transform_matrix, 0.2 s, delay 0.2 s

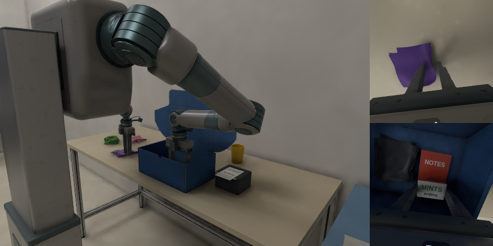R 450 15 50, 0 0 -100, 0 -100 0, 79. L 495 493 22, 1 4 -100, -17 -98 -4, 36. Base. Camera -291 -709 528, 71 66 -23, 68 -73 0
right matrix: 1.000 0.003 -0.002 0.450 0.003 -1.000 0.002 0.015 -0.002 -0.002 -1.000 0.050; gripper: 0.079
left matrix: 0.985 -0.170 0.008 0.495 -0.171 -0.985 0.038 0.493 0.002 -0.039 -0.999 0.022; gripper: 0.036
base: 0.000 0.000 0.000

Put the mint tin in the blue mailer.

right matrix: 1.000 0.003 0.001 0.450 0.003 -1.000 0.003 0.014 0.001 -0.003 -1.000 0.036; gripper: 0.076
left matrix: 0.985 -0.171 0.007 0.496 -0.171 -0.984 0.038 0.493 0.000 -0.038 -0.999 0.019
